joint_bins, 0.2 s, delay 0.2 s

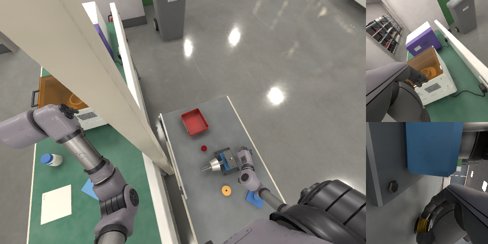R joints -35 16 67 -99 -38 82, 172 -484 18, 0 -81 -59, 100 0 0, 25, tips 14 27 124, 22 67 125, 5 66 125, -12 43 56, -28 40 51. L joints 37 -10 99 -10 -99 -2, 607 214 428, 0 0 -100, -100 0 0, 96, tips 15 12 123, 26 -105 124, 5 -106 125, -16 -106 122, -40 -102 103. Torso joints 675. Base. Head -30 66. Camera 212 -30 945, 35 -20 -91, -50 -87 0

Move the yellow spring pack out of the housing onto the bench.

128 128 128 128 128 128 78 128 126 128 128 130 128 128 130 128 128 128 128 128 128 128 128 128 128 128 128 128 255 128 128 128 128 128 128 128 128 128 128 128 128 128 128 128 128 128 128 128 128 128
